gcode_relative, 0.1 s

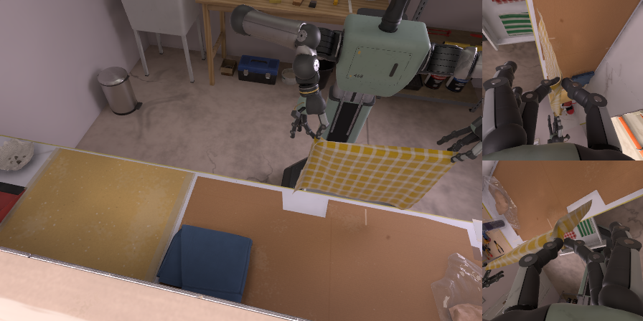R 506 -197 1234, 26 33 -91, -35 -84 -41, 0, tips 0 -8 146, 23 78 145, 0 9 148, -23 78 145. L 502 240 1236, 31 -43 -85, 94 1 34, 0, tips 0 7 145, 23 -77 145, 0 -9 148, -23 -77 146. Base. Camera 1230 -285 1979, -59 -14 -79, -23 97 1

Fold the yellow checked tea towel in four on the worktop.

T1 G91 G1 X-3.3 Y0.0 Z-0.1 A0.0 B0.3 C0.0 S0.0
T2 G91 G1 X-3.3 Y-0.3 Z-0.1 A0.0 B0.2 C0.0 S0.0
